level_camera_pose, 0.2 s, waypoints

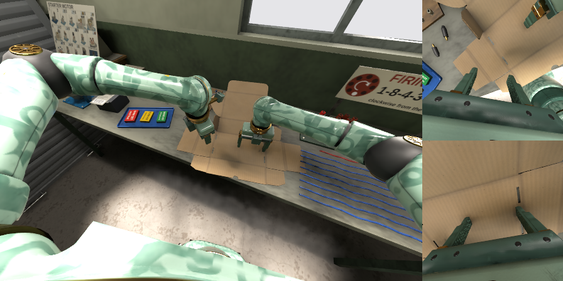R 175 494 361, 1 100 4, 97 0 -22, 95. L -29 397 351, 7 97 25, 46 19 -87, 64. Base. Camera 510, 0 78 62, 100 0 0
R544624340501600504597500478095 L493599338507597525546519413064 B500500500

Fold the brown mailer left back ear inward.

R539626340502600504597499477096 L491604329506597524520522405064
